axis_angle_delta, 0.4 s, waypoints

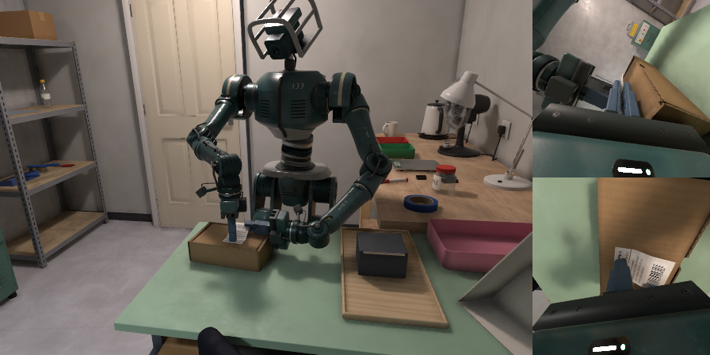R 564 -1 917, 9 5 -100, -91 -39 -10, 0. L 502 24 927, 6 -100 1, -21 -2 -98, 5. Base. Camera 1376 445 1393, -88 -36 -31, -37 93 -3

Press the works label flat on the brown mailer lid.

right position: 0.0 0.0 -1.2; rotation: 0.03 0.98 -0.18 0.3; gripper: 0.0
left position: -0.2 1.8 0.4; rotation: -0.51 0.86 0.09 0.2; gripper: 1.4
base: 0.0 0.0 0.0
